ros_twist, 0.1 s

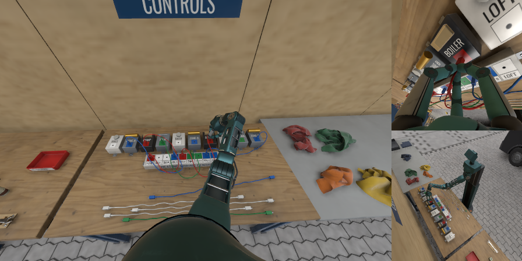R 635 -194 110, 12 31 -94, -98 -13 -17, 1, tips 0 -8 153, 8 4 152, -8 5 153. Base. Camera 109 -14 722, 69 -11 -72, -16 -99 0

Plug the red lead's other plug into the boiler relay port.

twist: {linear: {x: -0.002, y: -0.006, z: -0.011}, angular: {x: 0.00, y: 0.00, z: 0.00}}
gripper: {position: 0.000}
thumb: {thumb_x: 0.000, thumb_y: -0.026, thumb_z: 0.016}
index: {index_x: 0.037, index_y: 0.021, index_z: 0.026}
middle: {middle_x: -0.035, middle_y: 0.020, middle_z: 0.025}
cmd_vel: {linear: {x: 0.000, y: 0.000}, angular: {z: 0.00}}
